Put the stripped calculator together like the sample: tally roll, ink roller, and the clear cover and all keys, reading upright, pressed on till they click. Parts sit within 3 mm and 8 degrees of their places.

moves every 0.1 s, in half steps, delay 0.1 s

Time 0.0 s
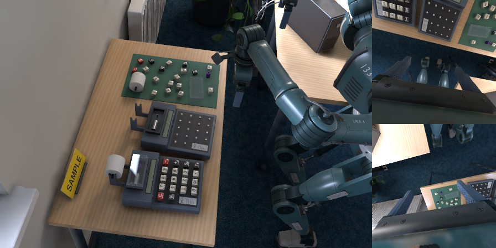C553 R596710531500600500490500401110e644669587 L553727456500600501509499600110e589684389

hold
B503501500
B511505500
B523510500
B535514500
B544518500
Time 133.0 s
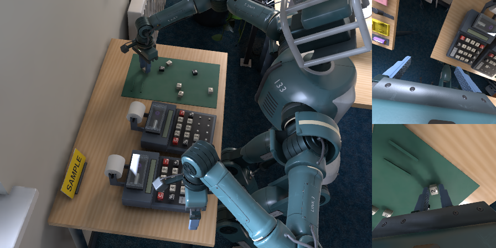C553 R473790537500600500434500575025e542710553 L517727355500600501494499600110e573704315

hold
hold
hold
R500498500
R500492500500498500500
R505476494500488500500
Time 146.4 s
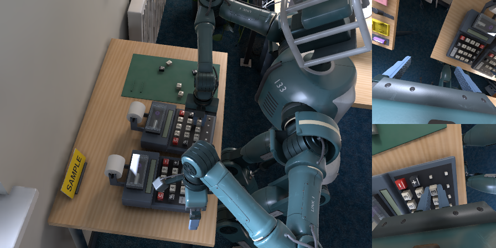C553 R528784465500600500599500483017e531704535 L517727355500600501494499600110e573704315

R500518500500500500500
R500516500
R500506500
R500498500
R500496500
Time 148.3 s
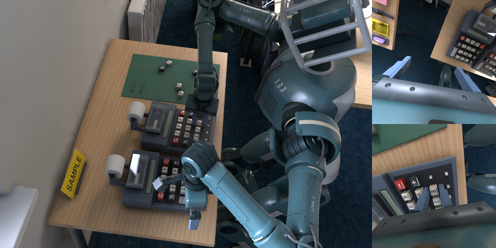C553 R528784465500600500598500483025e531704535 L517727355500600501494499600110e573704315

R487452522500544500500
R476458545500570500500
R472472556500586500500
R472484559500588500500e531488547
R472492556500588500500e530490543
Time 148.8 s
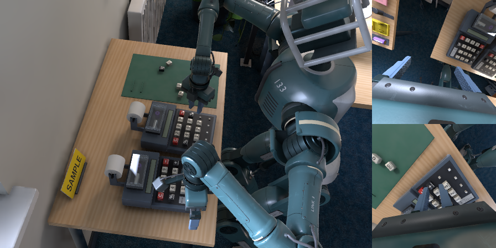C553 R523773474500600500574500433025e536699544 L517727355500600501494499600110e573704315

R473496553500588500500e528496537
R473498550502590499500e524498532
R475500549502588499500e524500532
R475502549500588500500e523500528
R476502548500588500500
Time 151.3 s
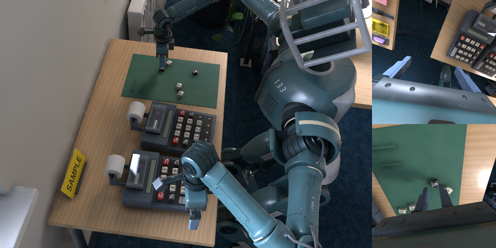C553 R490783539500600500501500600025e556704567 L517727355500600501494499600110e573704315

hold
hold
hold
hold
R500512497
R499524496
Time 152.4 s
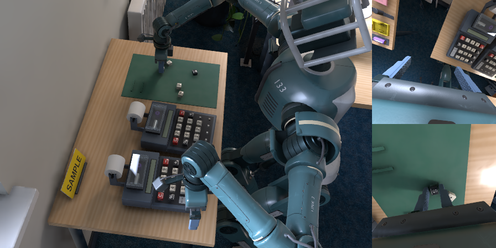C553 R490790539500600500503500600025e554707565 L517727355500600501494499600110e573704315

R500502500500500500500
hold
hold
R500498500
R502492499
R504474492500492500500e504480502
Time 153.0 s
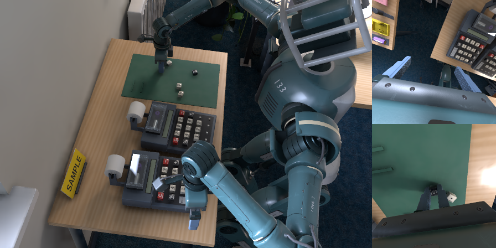C553 R490791539500600500504500600017e554708565 L517727355500600501494499600110e573704315

R513456480500484500500
R531446449500468500500
R549448415499450498500
R561458394499436498500
R567470387499426498500
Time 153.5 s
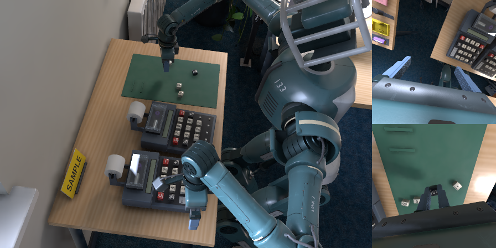C553 R496780528499600500480500598017e556701567 L517727355500600501494499600110e573704315

R569480383499422498500e476482478
R569484383499420498500e465480466
R569486383499422498500
R569490383500424500500
R568498384500432500500
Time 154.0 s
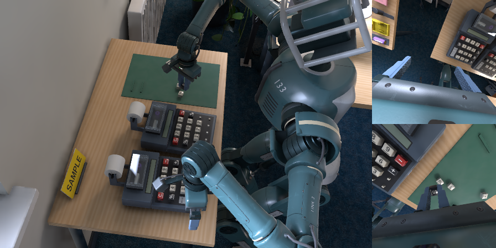C553 R515774497500600500421500561017e549697560 L517727355500600501494499600110e573704315

R564506392499442498500
R547518420499458498500
R529526453499476498500
R513520480497490500500
R504508495e497498492
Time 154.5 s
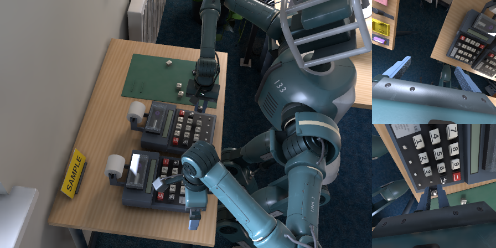C553 R529777474500600501402500518017e536698544 L517727355500600501494499600110e573704315

hold
hold
R499512496
R498524491
R498524494
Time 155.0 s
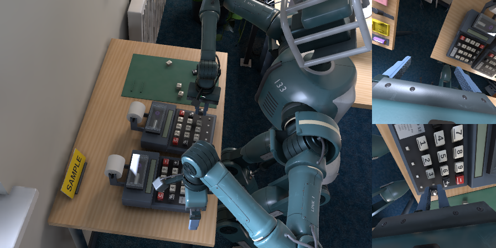C553 R530779473500600500401500517017e536698543 L517727355500600501494499600110e573704315

R500518497
R500516500500498500500
R500516500
R500518500500500500500
R500520500
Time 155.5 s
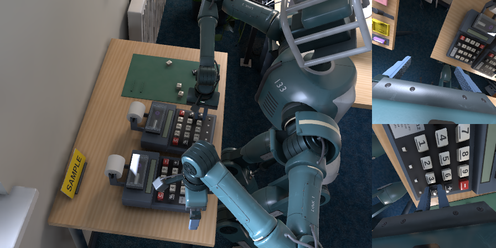C553 R530784472500600500401500516017e534701541 L517727355500600501494499600110e573704315

hold
R499516498
R499506498
R500496500
R499494498
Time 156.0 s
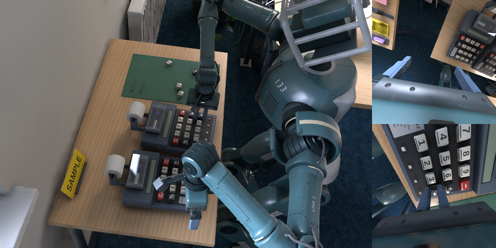C553 R530784472500600500401500516017e534702541 L517727355500600501494499600110e574704315

hold
hold
hold
R500500500
hold
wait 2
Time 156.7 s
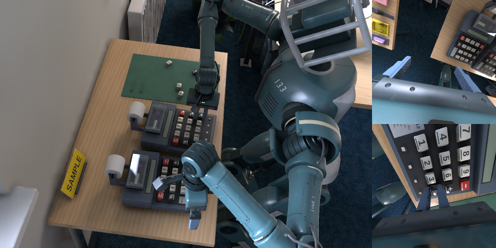C553 R530784472500600500401500516017e534702541 L517727355500600501494499600110e573703315

R500500500500500500510
R500500500500500500508
hold
hold
R500498500
R500482500
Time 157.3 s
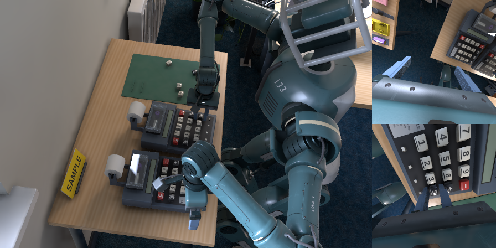C553 R530784472500600500401500516025e534702541 L517727355500600501494499600110e573704315

R497462502
R484454529
R470456563500498500500
R459474588
R453494600500496500500
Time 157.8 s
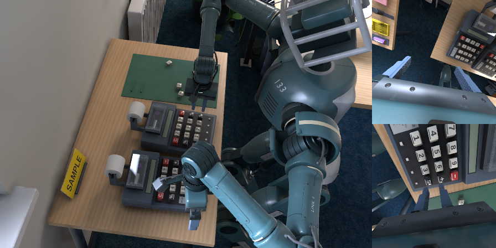C553 R526775478500600500401500516025e539697548 L517727355500600501494499600110e573704315

R452508606502496499500
R452514606502496499500e553510553
R453522600e543510540
R455526594501496502500e536512531
R469532568
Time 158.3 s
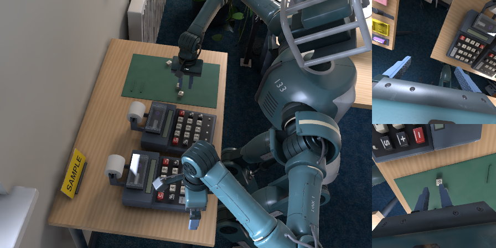C553 R513777506500600500401500513025e554699565 L517727355500600501494499600110e574703315

R483532540
R493522518
hold
R498500501500500500500
hold
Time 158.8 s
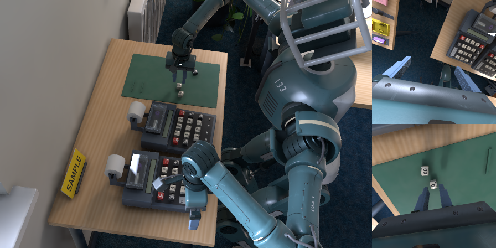C553 R509783516500600500401500511025e557702567 L517727355500600501494499600110e573703315

R499500498
hold
R500510497
R501522494
R502530496
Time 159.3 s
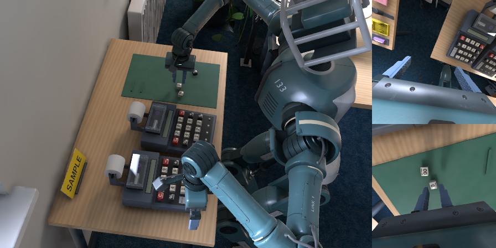C553 R509784516500600500401500511025e557702567 L517727355500600501494499600110e573703315

R502530499
R502524499
R500516500500500500484
R500508500
hold
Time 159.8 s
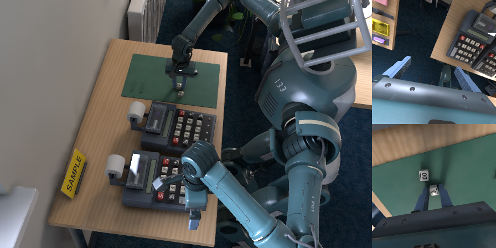C553 R509791515500600500401500511022e555705566 L517727355500600501494499600110e573703315

hold
hold
R500498500
R500496500500498500500
R502478493500488500500
R505460484500472500500
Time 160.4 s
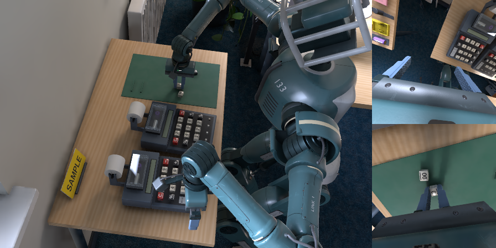C553 R509790515500600500400500510017e555705566 L517727355500600501494499600110e573703315

R511450462500446500500
R521454439500422500500e480470480
R526462425500410500500
R526474425499406498500
R524482429499406498500
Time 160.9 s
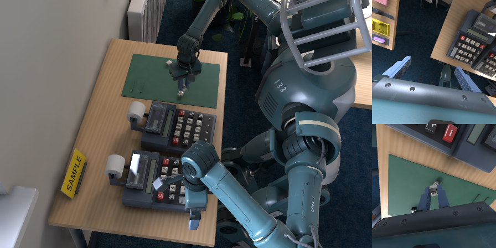C553 R514779501499600500414500449017e552699563 L517727355500600501494499600110e573704315

R525486431500408500500
R525488434500408500500
R523490435499406498500e466492458
R523492435499406498500e466488455
R523492435500408500500
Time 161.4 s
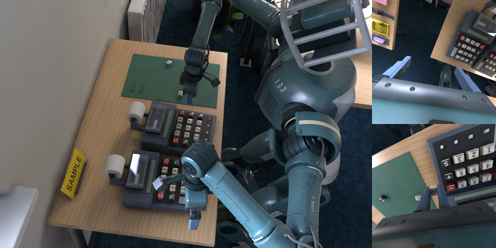C553 R521775483500600500485500401017e542698553 L517727355500600501494499600110e573704315

R523492435500408500500
R524494432500408500500
R524494429500408500500
R526496428499408498500e470498437
R528500421499406498500e470500427
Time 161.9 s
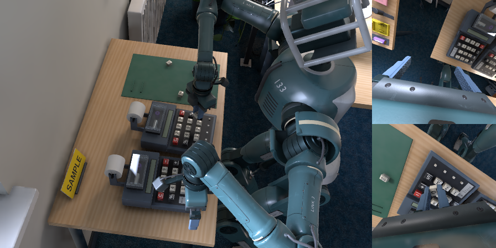C553 R527773465500600500566500425017e533697538 L517727355500600501494499600110e573704315

R530506417498408501500e472506416
R525516431498426501500
R518526451500448500500
R510522473500472500500
hold
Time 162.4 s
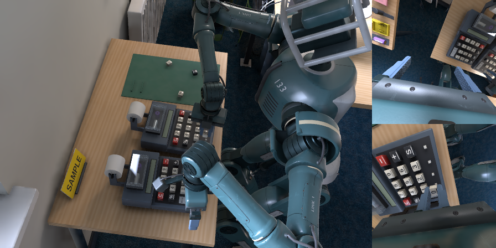C553 R534777447500600501598500482017e527699519 L517727355500600501494499600110e573703315

hold
hold
R504512505
R508524507
R506524505
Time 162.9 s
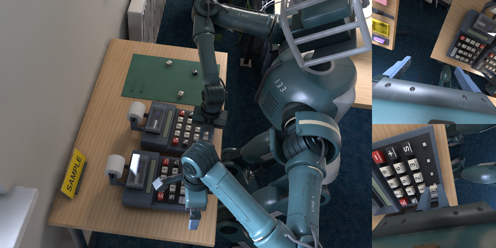C553 R534780447500600500599500483017e526701518 L517727355500600501494499600110e573703315

R501518502500498500500
R500516500
R500518500
R500520500
R500520500
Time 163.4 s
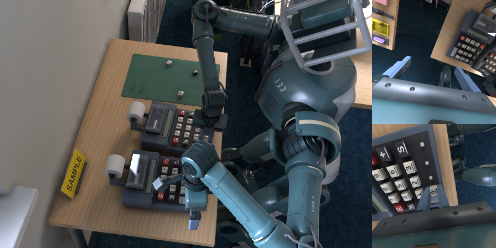C553 R535784448500600500599500484017e526704518 L517727355500600501494499600110e573703315

R501520502
R501518502
R501508502
R501498502
R501496502
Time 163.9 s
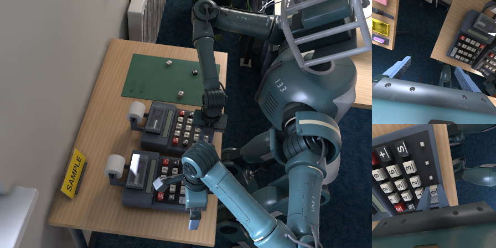C553 R535784448500600500599500484017e526704518 L517727355500600501494499600110e574704315

hold
hold
hold
R500500500500500500500
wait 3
R500500500500500500510
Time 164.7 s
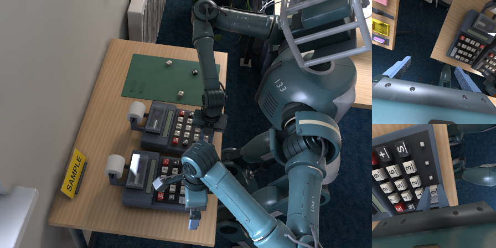C553 R535784448500600500599500484017e526704518 L517727355500600501494499600110e573703315

R500500500500500500508
hold
hold
R500498500
R500480503500508500500
R498458507500518500500
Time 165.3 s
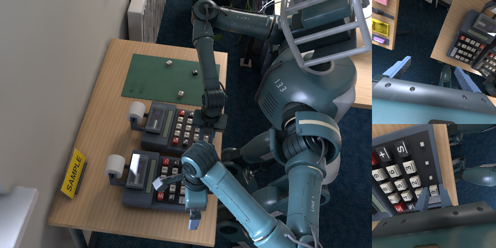C553 R535784448500600500599500484025e526704518 L517727355500600501494499600110e573703315

R491450524502544499500
R481456547502572499500
R475470559500588500500
R475484559500590500500
R478496557500590500500e522490556
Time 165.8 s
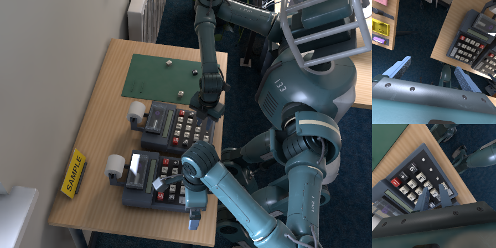C553 R531773456500600500579500439025e529698528 L517727355500600501494499600110e573703315

R477500555500590500500e523490550
R478502554500590500500e523494548
R479504551500590500500
R480504550500590500500
R480506550500590500500
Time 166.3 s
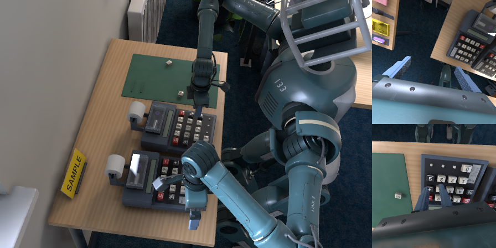C553 R525773471500600500507500400025e536696542 L517727355500600501494499600110e574703315

R480506550500590500500
R479506551500590500500e525498534
R479506551502590499500
R479506551503590500500
R478510554501590502500
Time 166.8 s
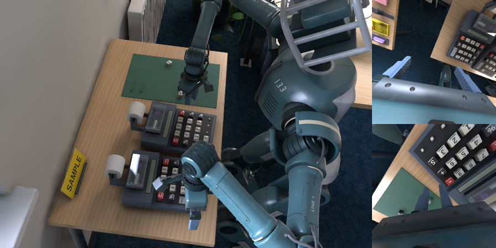C553 R519775485500600500430500429025e542697553 L517727355500600501494499600110e573704315

R477512555500590500500
R475516559500590500500e527506530
R474522562501588502500e526508528
R479528551501574502500e520514520
R486534538500556500500e511514512
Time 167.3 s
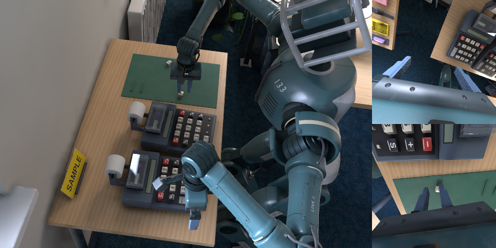C553 R513778500500600500400500505025e550699561 L517727355500600501494499600110e573703315

R493524520500530500500
R496508508500510500500
hold
hold
hold
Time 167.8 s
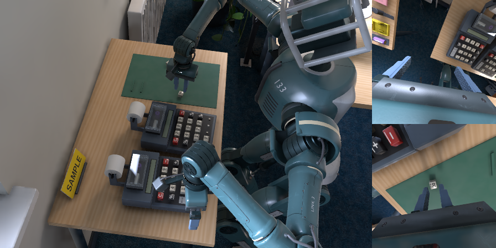C553 R511783506500600500405500531025e551701563 L517727355500600501494499600110e573704315

hold
R502500499
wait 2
R500512497
R502524496500502500500
R500532497
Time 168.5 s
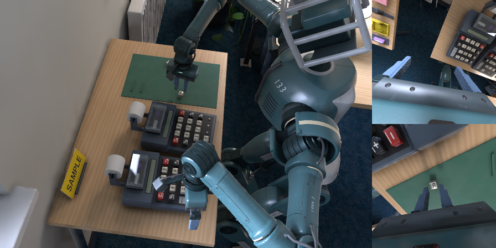C553 R511784505500600500405500531025e551702562 L517727355500600501494499600110e573704315

R500530500
R500522500
R502514499500500500484
hold
R500502500
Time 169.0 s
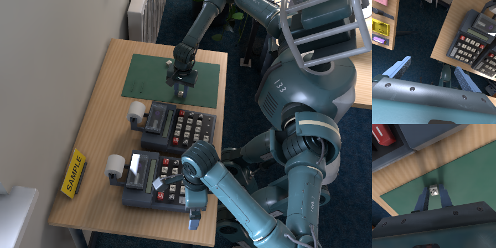C553 R511791505500600500405500532025e549705561 L517727355500600501494499600110e573704315

hold
hold
R500498500
R500492500
R502476496
R508460484500498500500
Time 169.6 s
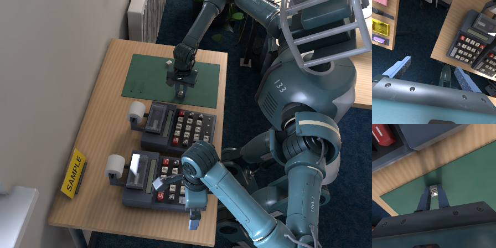C553 R511790505500600500405500532017e550705561 L517727355500600501494499600110e573704315

R522448453500494500500
R538448424500492500500
R548458404500492500500e458472451
R552470393500490500500e448474434
R554476389500490500500
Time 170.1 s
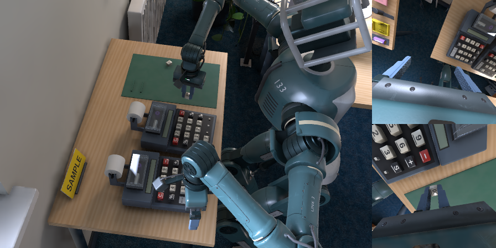C553 R518778490500600500404500527017e545699556 L517727355500600501494499600110e573704315

R555482391499490498500
R554490392499490498500
R550500400500492500500
R536514428498494501500
R520522457
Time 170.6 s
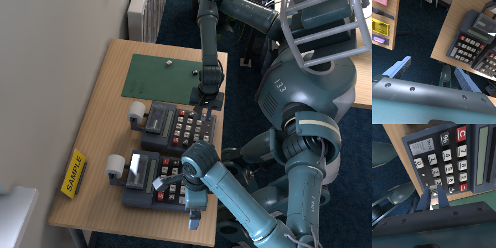C553 R533775461500600501402500518017e531697532 L517727355500600501494499600110e573704315

R510516483
R504506495
hold
hold
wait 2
R499512498
